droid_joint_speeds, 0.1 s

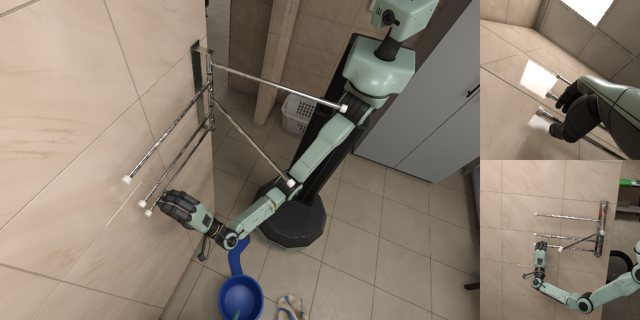R joints 25 39 57 -138 -66 108, 685 -468 1194, 8 -99 15, -2 14 99, 37, tips 19 28 149, 27 84 150, 5 84 150, -16 85 145. Torso joints 620. Camera 893 -164 1931, -54 -18 -82, -41 91 7

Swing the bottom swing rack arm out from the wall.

[0.18, 0.24, -0.38, -0.07, 0.01, 0.21, 0.68, 0.000, 0.000, 0.000, 0.000, 0.000, 0.000, 0.000, 0.000, 0.000, 0.000, 0.000, 0.000, 0.000]
